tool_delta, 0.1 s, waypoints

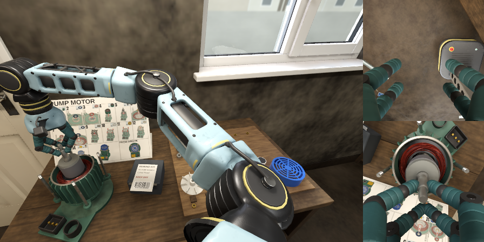R -361 340 352, 0 100 0, -85 0 -52, 7, tips 20 -12 129, 19 11 130, -19 6 130, -19 -3 130. L -408 337 -322, 0 100 0, 47 0 88, 56, tips 19 36 131, 19 -36 131, -19 -37 131, -19 36 131. Base. Head -62 34. Camera 578, 0 57 82, 100 0 0

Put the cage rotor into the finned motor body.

R501499502500500500493t499528483i499460467m500460465r500540463 L499500500500500500499t500500500i500500500m500500500r500500500 B500500501 E503500
